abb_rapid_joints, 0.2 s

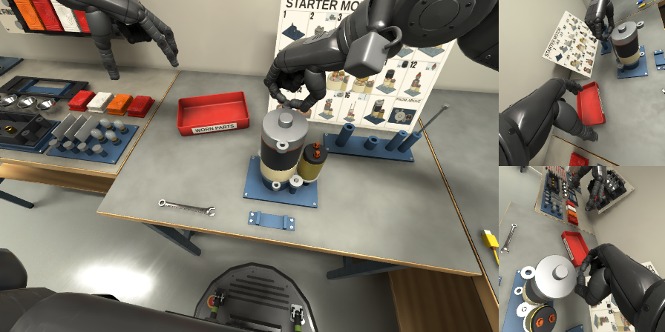R joints 109 36 -77 113 92 -62 19, 442 4 1018, 5 10 -99, 46 88 12, 1, tips 17 34 106, 20 56 108, 6 44 67, -10 40 59, -21 40 54. L joints 105 66 -63 101 111 -86 -14, 458 278 1064, 0 -1 -100, -57 82 -1, 94, tips 15 8 124, 24 -101 125, 6 -102 125, -10 -41 66, -21 -39 59. Torso joints 196. Base. Camera 140 15 1266, 53 12 -84, 17 -98 -2
T_ROB_R: MoveAbsJ [108.6,36.0,-77.4,112.5,92.3,-61.9,18.6], vmax, fine, tool0;
T_ROB_R: g_MoveTo 0.7;
T_ROB_R: Set_thumb [17.0,34.5,106.0];
T_ROB_R: Set_index [19.6,56.5,108.1];
T_ROB_R: Set_middle [6.5,43.8,66.7];
T_ROB_R: Set_ring [-10.1,40.3,59.3];
T_ROB_R: Set_little [-21.2,39.7,53.8];
T_ROB_L: MoveAbsJ [105.5,66.3,-63.2,101.2,110.7,-85.7,-14.1], vmax, fine, tool0;
T_ROB_L: g_MoveTo 94.3;
T_ROB_L: Set_thumb [14.9,7.8,124.2];
T_ROB_L: Set_index [24.0,-101.4,125.4];
T_ROB_L: Set_middle [6.1,-101.6,125.1];
T_ROB_L: Set_ring [-9.6,-40.7,66.1];
T_ROB_L: Set_little [-20.9,-39.5,59.4];
Set_torso [196.0];
Set_base [0.0,0.0,0.0];

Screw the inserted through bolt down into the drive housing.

T_ROB_R: MoveAbsJ [112.7,33.1,-79.6,119.4,75.6,-71.7,53.1], vmax, fine, tool0;
T_ROB_R: g_MoveTo 0.0;
T_ROB_R: Set_thumb [18.9,41.9,102.5];
T_ROB_R: Set_index [20.5,48.1,103.3];
T_ROB_R: Set_middle [6.5,43.8,65.0];
T_ROB_R: Set_ring [-10.0,41.3,57.7];
T_ROB_R: Set_little [-21.1,40.6,52.1];
T_ROB_L: MoveAbsJ [105.6,66.3,-63.2,101.2,110.7,-85.8,-14.1], vmax, fine, tool0;
T_ROB_L: Set_thumb [14.9,7.7,124.3];
T_ROB_L: Set_index [23.9,-100.9,125.3];
T_ROB_L: Set_middle [6.1,-101.8,125.1];
T_ROB_L: Set_ring [-9.6,-40.8,66.2];
T_ROB_L: Set_little [-20.7,-39.5,59.4];
Set_base [0.1,0.0,0.0];
